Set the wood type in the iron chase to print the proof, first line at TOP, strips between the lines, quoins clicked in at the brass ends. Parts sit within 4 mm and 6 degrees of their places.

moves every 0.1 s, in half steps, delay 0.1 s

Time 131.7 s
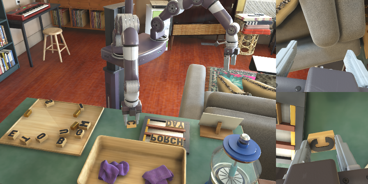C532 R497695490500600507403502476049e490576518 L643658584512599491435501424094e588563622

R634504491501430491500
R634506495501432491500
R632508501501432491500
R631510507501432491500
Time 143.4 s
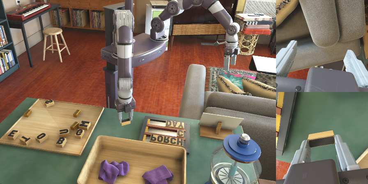C532 R489695495500600506410503458049e485575521 L643658584512599491435501424094e588563622

R637504478500440493500
R637506486500440493500
R637508493501440491500
R633510499501442491500
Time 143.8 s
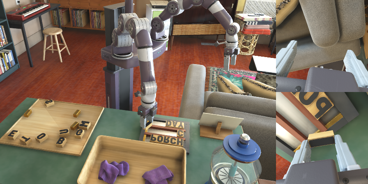C532 R517696490501600508436507423049e503581521 L643658584512599491435501424094e588563622

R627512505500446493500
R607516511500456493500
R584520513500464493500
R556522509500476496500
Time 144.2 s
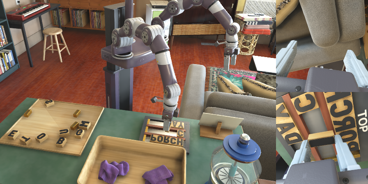C532 R543699490502600510469510405049e517589523 L643658584512599490435501424094e588563622

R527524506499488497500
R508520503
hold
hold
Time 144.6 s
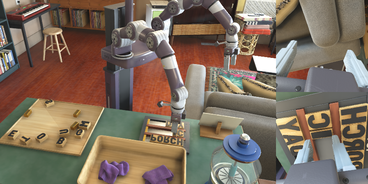C532 R550704491502599510481510402040e522596524 L643658584512599490435501424094e588563622

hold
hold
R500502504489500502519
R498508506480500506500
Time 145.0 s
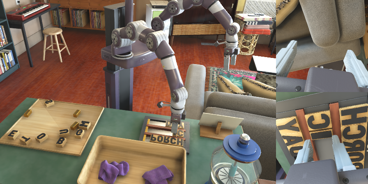C532 R550704491502600509480509402040e522596524 L643658584512599490435500424094e588563622

R500510507483500504500
R500510504
R498516503
R497520501
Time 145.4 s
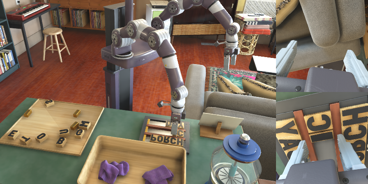C532 R551707492500600500480500402059e524595526 L643658584512599490435500424094e588563622

R499518502
R499514502
R499510502
R499504502
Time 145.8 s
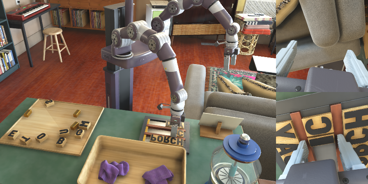C532 R550711492500600500480500402059e524598526 L643658584512599490435500424094e588563622

hold
R499498502500500500481
hold
hold
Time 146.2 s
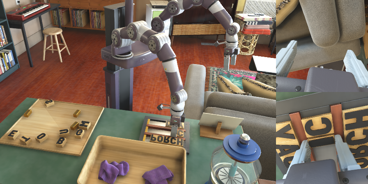C532 R550711492500600500480500402049e524599525 L643658584512599490435500424094e588563622

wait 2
R502498501
R504498500
R504500500
hold
R502500501
